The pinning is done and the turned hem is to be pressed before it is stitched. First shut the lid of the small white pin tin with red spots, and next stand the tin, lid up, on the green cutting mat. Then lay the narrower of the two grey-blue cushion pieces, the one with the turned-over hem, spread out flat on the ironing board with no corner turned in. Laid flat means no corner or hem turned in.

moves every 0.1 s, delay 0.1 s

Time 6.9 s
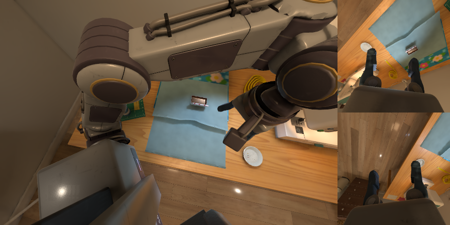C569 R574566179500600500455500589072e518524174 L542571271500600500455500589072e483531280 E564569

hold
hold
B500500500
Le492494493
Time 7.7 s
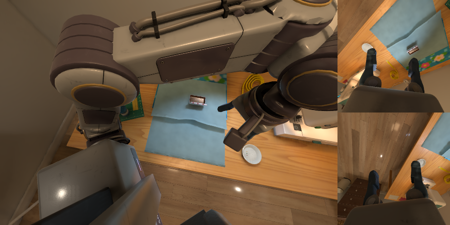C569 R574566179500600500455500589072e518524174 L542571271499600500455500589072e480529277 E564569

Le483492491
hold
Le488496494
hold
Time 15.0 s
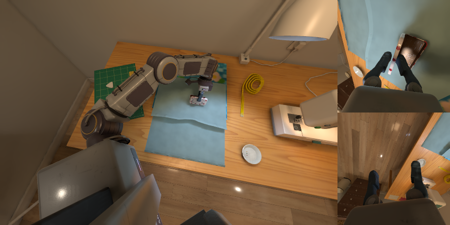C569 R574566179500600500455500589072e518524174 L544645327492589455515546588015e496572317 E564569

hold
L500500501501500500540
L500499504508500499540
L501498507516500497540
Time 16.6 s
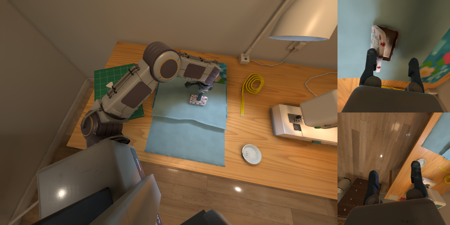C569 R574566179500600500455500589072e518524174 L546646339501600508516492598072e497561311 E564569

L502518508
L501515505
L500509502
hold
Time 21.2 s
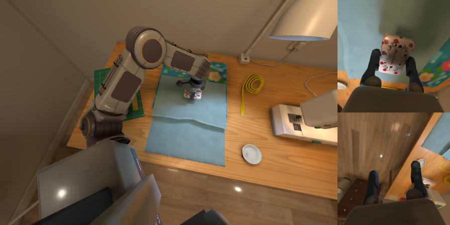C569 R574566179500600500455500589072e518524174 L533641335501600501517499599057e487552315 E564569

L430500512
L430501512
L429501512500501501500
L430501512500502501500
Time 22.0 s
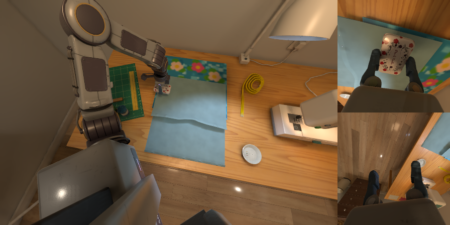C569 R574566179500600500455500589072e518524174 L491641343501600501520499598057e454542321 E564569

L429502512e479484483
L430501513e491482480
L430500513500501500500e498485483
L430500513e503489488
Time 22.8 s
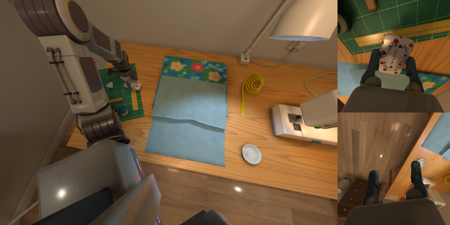C569 R574566179500600500455500589072e518524174 L444642351501600500524500597057e446536315 E564569

L433508512500501501500e504522523
L444523510e502533531
L458537507e497540534
L475545504
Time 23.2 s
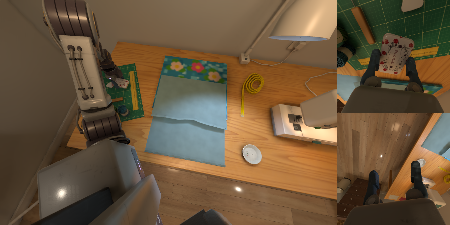C569 R574566179500600500455500589072e518524174 L424646355500600499525501597057e448542321 E564569

L488544502
L496535501
L500525500
L501514500501500500500
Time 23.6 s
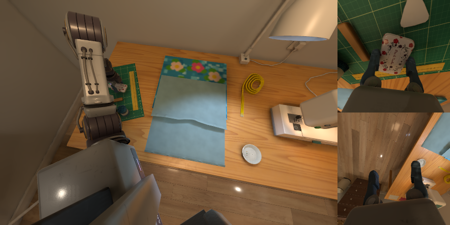C569 R574566179500600500455500589072e518524174 L419659356500600499525501597057e445554330 E564569

hold
hold
hold
hold
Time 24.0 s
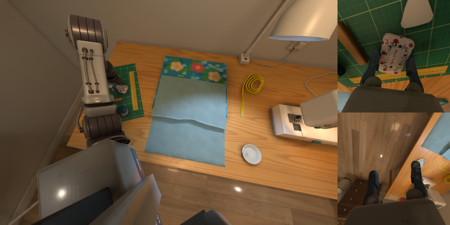C569 R574566179500600500455500589072e518524174 L420661356500600500525500597057e444556331 E564569

hold
L500500499500500500515
hold
hold
hold
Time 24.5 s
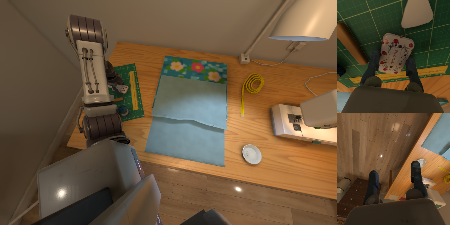C569 R574566179500600500455500589072e518524174 L420661356500600500525500597060e444556331 E564569

hold
hold
L500499500
L500490500
L500478500
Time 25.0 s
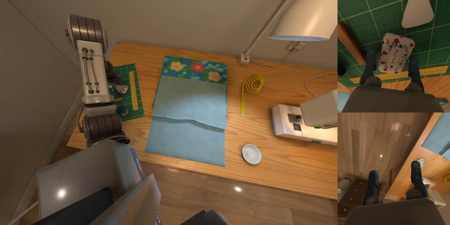C569 R574566179500600500455500589072e518524174 L420661356500600500525500597072e444556331 E564569

L500463501
L500452501
L500449501
L500452500
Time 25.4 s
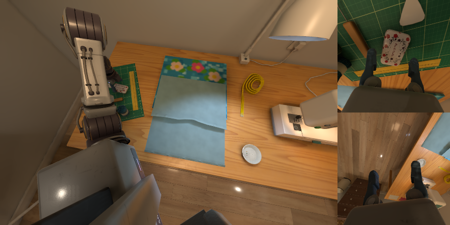C569 R574566179500600500455500589072e518524174 L420652356500600500525500597072e447550327 E564569

L500466500
L500481499
hold
hold
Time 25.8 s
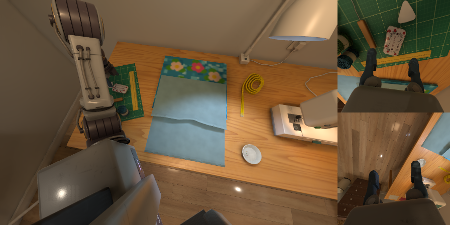C569 R574566179500600500455500589072e518524174 L420639356500600500525500597072e450543322 E564569

hold
hold
B499498502
B496494509
B492487519
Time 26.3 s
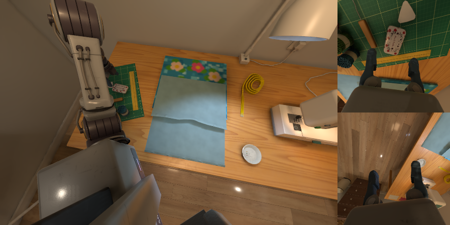C569 R574566179500600500455500589072e518524174 L420639356500600500525500597072e450543321 E564569

B488480530
B484473540
B481467550
B478461558
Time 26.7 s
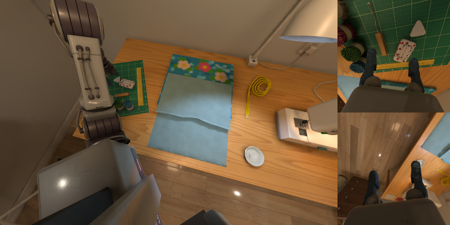C569 R574566179500600500455500589072e518524174 L420639356500600500525500597072e450543321 E564569

B475456565
B473452571
B472448576
B471446580
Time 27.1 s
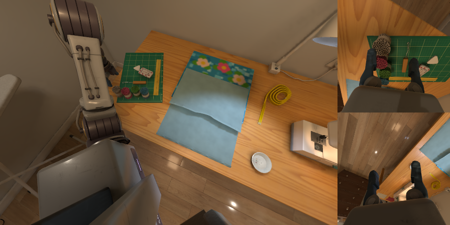C569 R574566179500600500455500589072e518524174 L420639356500600500525500597072e450543322 E564569

B470444582
B469444582
B470444582
B471446580
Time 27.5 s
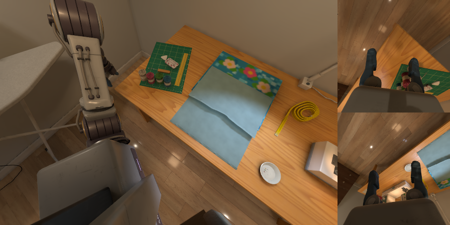C569 R574566179500600500455500589072e518524174 L420639356500600500525500597072e450543322 E564569

B472448577
B473451572
B475455566
B477461559
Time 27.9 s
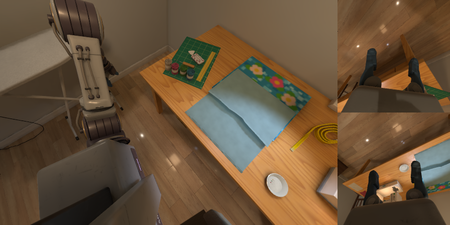C569 R574566179500600500455500589072e518524174 L420639356500600500525500597072e450543322 E564569

B480467551
B484472542
B488479532
B491486521
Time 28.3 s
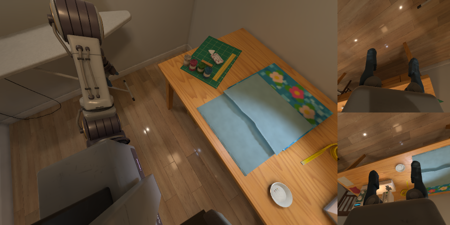C569 R574566179500600500455500589072e518524174 L420639356500600500525500597072e450543322 E564569

B495493511
hold
hold
hold
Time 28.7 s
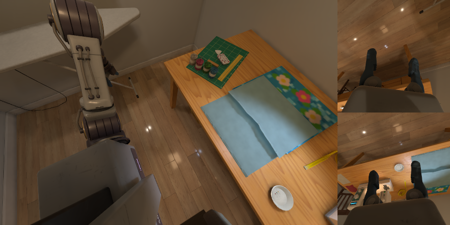C569 R574566179500600500455500589072e518524174 L420639356500600500525500597072e450543322 E564569

hold
hold
hold
E507489
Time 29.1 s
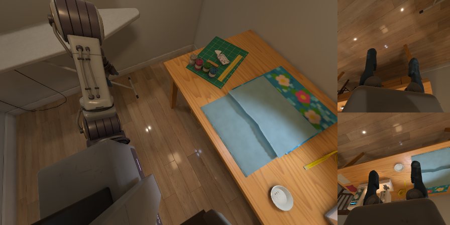C569 R574566179500600500455500589072e518524174 L420639356500600500525500597072e450543322 E564569

E524464
E546432
E563408
E567403
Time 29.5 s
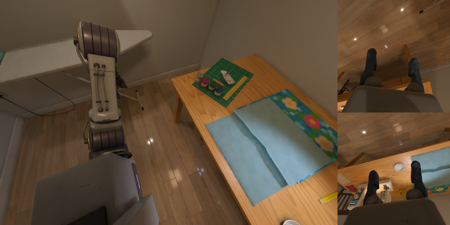C559 R567569169500600500465500594072e511526170 L433641361500600500536500593072e460545324 E570559

E554420
hold
hold
hold
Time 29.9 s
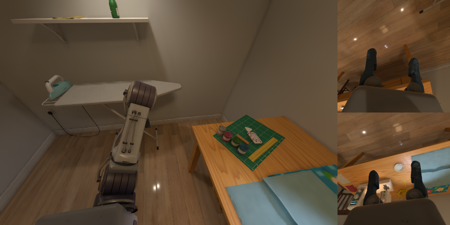C541 R552575152500600500486500599072e498532165 L462647369500600500555500584072e480551327 E582541

hold
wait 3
E497501
E480505
E453513
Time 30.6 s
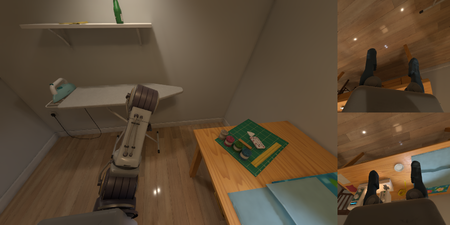C540 R552575151500600500487500599072e497533165 L463647369500600500556500583072e481551327 E583540

E421522
E390530
E365537
E348542
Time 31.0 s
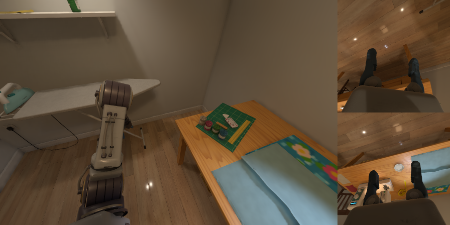C544 R571573168500600500461500592072e515531167 L427646354500600500531500595072e456550318 E567544

E340544
E342544
E353540
E374535
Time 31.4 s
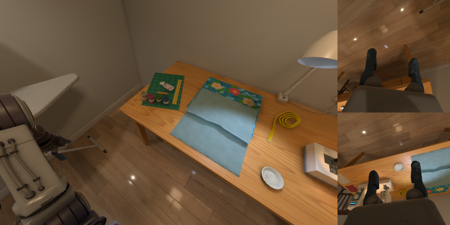C555 R594570226500600500413500549072e551528190 L367643286500600500467500594072e412546274 E530555

E402527
E436518
hold
hold
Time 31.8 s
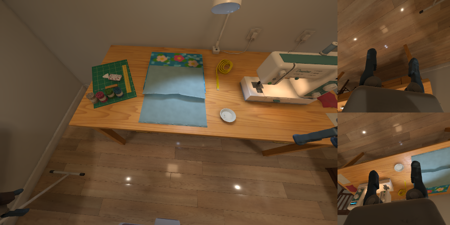C562 R587568270500600500400500504072e564526219 L358641221500600500428500569072e402544231 E503562

hold
hold
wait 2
R499501501500499500500 L501500502
R497508505500494500500 L508500510500503500500
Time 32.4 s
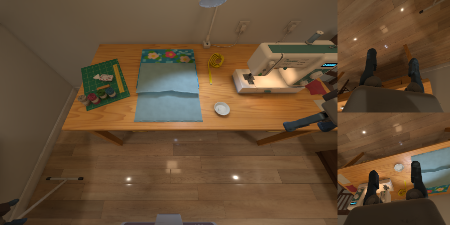C563 R586568275500600500400500499072e565525222 L359640214500600500425500566072e403544227 E500563

R493516510500488500500 L518500521500507500500
R489526516500483500500e468506523 L529500535500510500500
R485534521500480500500e465508524 L537500545500511500500
R484539524500480500500e467510524 L542500551499511499500
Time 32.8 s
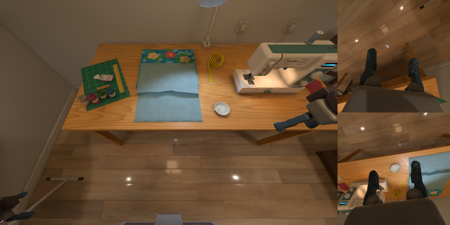C563 R583573278500600500401500487072e560526227 L364640222500600500429500571072e406543230 E500563

R483541525500480500500e472511522 L545500553499511499500
R483541525500480500500e478511520 L546500554499511499500
R482541525500479500500e482513521 L546500554500511499500
R482542525500479500500 L546500554500511499500
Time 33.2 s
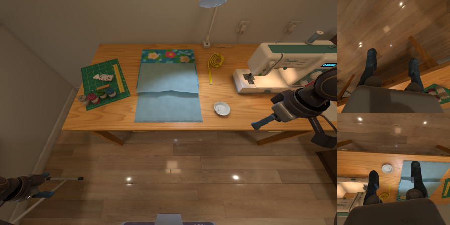C563 R578586286499600499406499465072e551530234 L378640239500600499439501579072e418540239 E500563

R482542525500479500500 L546500554500510499500
R482542525500480501500 L546500555500510499500
R482542526501480501500 L546500555500511499500
R482542526501480501500 L546500555500511500500
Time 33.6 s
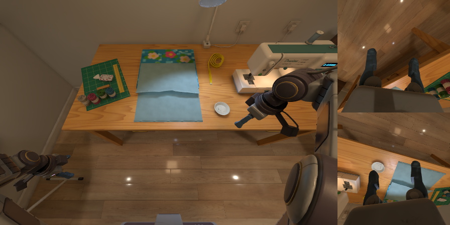C563 R572599294499600498416498445072e546535242 L392640256500600499448501585072e430539245 E500563

R481542526501480500500 L546500555500511500500
R481542526500479500500 L546500555500511499500
R481542525500479501500 L546500555500511499500
R481542525500479501500 L546500555500511499500
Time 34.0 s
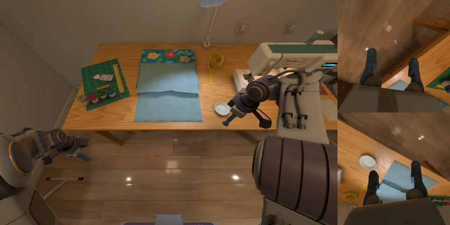C563 R566613302500600498431498428072e543542250 L407640273500600498459502591072e440540249 E500563

R482542526500480501500 L546500555500511499500
R482542526501480501500 L546500555500511499500
R482543526501480501500 L546500555500511499500
R482543525501480501500 L546501555501511500500
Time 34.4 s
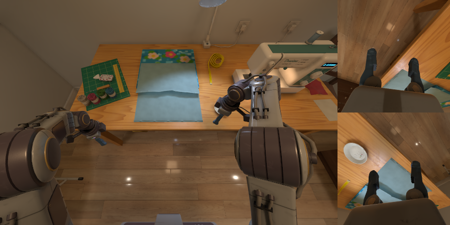C563 R561626310499600497449497414072e544551258 L421640291500600497470503595072e446544253 E500563

R482544524500480500500 L546504555501511500500
R484545522500480500500 L544513553501511500500
R485545520500480500500 L541522550500511499500
R487544518501479501500 L536530544500511499500
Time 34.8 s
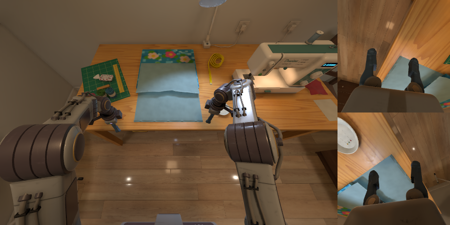C563 R555640317500600496469496405072e545563264 L436643308499600497482503598072e450551258 E500563

R489540515501480501500 L530533537500511499500
R492534512501480501500 L524531530501510499500
R494527510500481501500 L518527523501510499500
R496517506500486501500 L511518515
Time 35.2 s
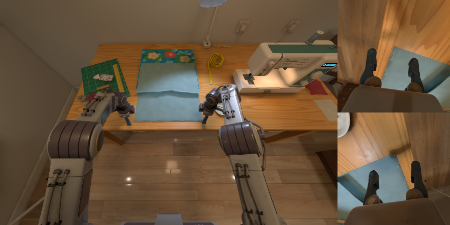C563 R552653322500600496491496400072e547574269 L446652319500600495494505600072e450565266 E500563

R498509504 L505509509501504500500
R499503502501497500500
hold
hold
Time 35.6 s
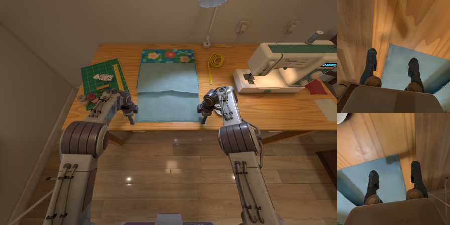C563 R551656323500600496501496400072e549579270 L448656322500600496499504600072e450571268 E500563

R500500500 L499500500
R500506500 L500505500
R501515499 L501515500
R501523499 L502523500
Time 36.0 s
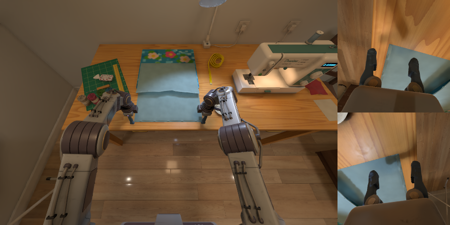C563 R551656323500600497501497400072e549579270 L448656322500600496499504600072e450571268 E500563

R502526499 L503526500
R502523499 L502523500500501500500
R501517500 L502518501
R501511500 L501512500
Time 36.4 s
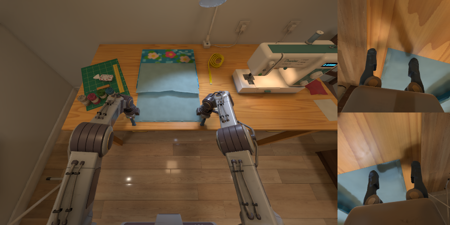C563 R552664323500600496501496400072e550584270 L448664322500600496499504600072e450577269 E500563

R500506500
R500503500
hold
hold
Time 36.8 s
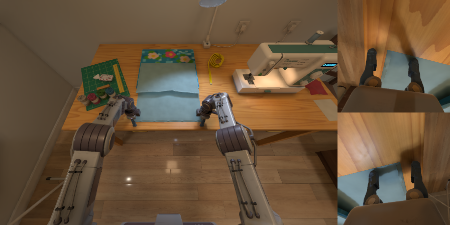C563 R552666323500600497501497400072e550586270 L449666322500600496500504600072e450579270 E500563

hold
R500501500 L500502500
R500503500 L500503500
hold
hold
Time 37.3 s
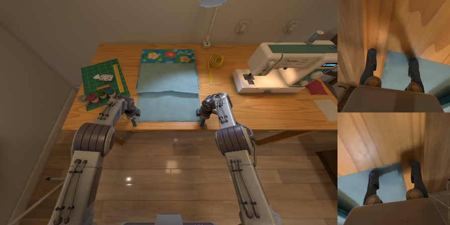C563 R552666323500600497501497400072e550586270 L449666323500600497500503600072e450579270 E500563

hold
R500503490 L500503490
R500503480 L500502480
R500503467 L500502467
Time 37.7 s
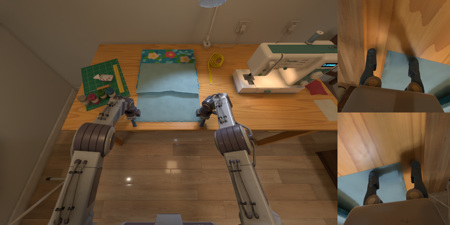C563 R552667322500600498501498400072e549586270 L449667322500600497500503600072e451579269 E500563

R500502457 L499502457
R501502454e466474487 L500502453
R501502454498501500500e477469487 L500502453
R501502458e489468489 L500502458e510478491
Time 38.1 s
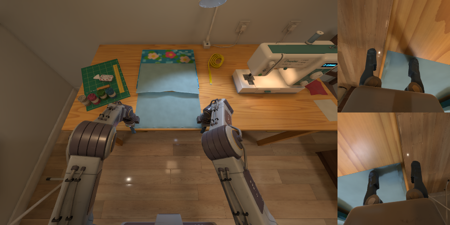C563 R552667311500600498501499400072e537579267 L449667310500600498500502600072e456570267 E500563

R500502463499500500500e495471490 L500501464500500500500e504480492
R499500473506500500500e497471490 L500500474506500500500e498478491
R500498483513500499500e497471488 L500498484514500500500e495477491
R500497492520500499500e499473489 L500497493520500500500e494479491
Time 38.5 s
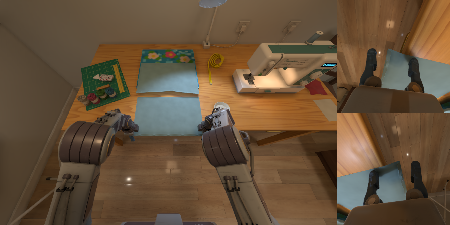C563 R552667301499600502500502400072e534569264 L449667300500600501499499600072e458563264 E500563

R501498497523500499500e501478491 L500498499524500500500e496484493
R500500500525499499500e506483495 L500500501525500500500e493490496
R501502501525499499500e510489499 L500502501525500501500e493497500
R500502502525500499500e514494502 L500503502525500501500
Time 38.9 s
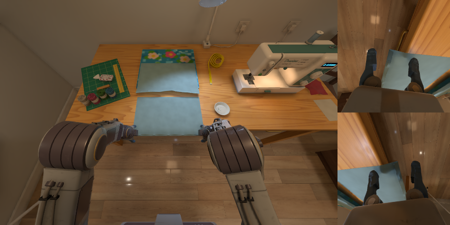C563 R552667300500596527500527404072e534562261 L449666299500596527499473596072e457558262 E500563

R500503502525500500500e518500506 L500503502526500500500
R500503503526500500500e521505509 L500503503526500500500
R500503503526500500500e524511512 L500503504526500500500
R500502505526500500500e526516513 L500502505526500500500e496522511
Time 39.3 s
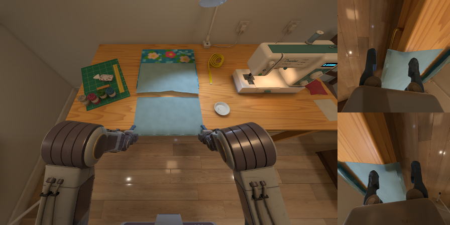C563 R552668301500585552500552415072e540561262 L449667300500585552499448585072e456559263 E500563

R500501505526500500500e527521514 L501501505526500500500e491525512
R500500506526500500500e522527513 L500500505526500500500e490528512
R500498506526500500500e518531513 L500499506526500500500e489532511
R500497507526500500500e521535512 L500498507526500500500e482535511
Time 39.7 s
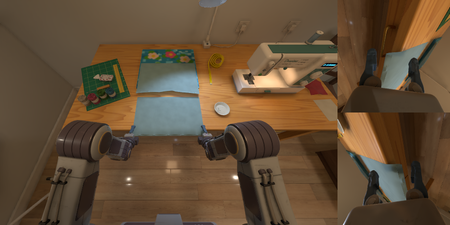C563 R552668303500568574500574432072e548566266 L449668302500567574500426567072e454566266 E500563

R499497506525500500500 L500498507525500500500
R500498505519500500500 L500498505519500500500
hold
hold
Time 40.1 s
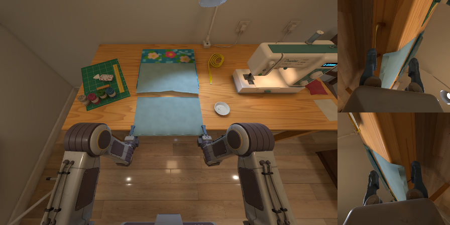C563 R552667304500548588500588452072e555576270 L449667303500548588500412548072e448576269 E500563

hold
R500501500
hold
hold
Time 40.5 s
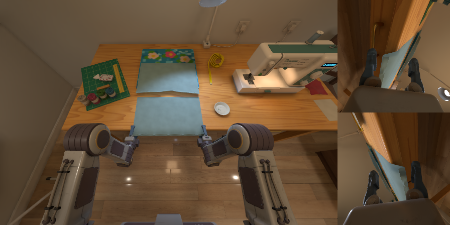C563 R552667305500545589500589455072e556578270 L449667304500545589500411545072e447578270 E500563

hold
hold
R500500500500500500460 L500500500500500500460
R500500500500500500460 L500500500500500500460
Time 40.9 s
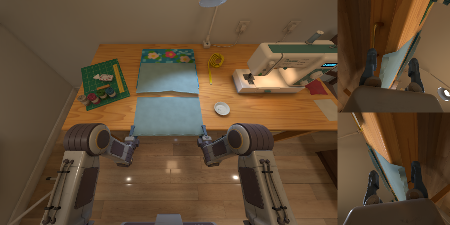C563 R552667304500545589500589455072e556579270 L449667304500545589500411545072e446578270 E500563

R500500500500500500460 L500500500500500500460
R500500500500500500460
R500500500500500500460 L500500500500500500460
R500500500500500500460 L500500500500500500460
